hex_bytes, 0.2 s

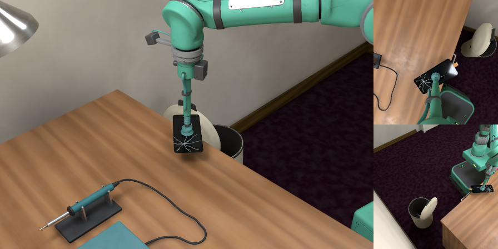R -37 650 882, -6 100 1, 34 1 94, 0. Camera 1435, -3 58 82, 100 6 0

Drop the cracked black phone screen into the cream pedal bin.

81D84373781B8AF800FFF
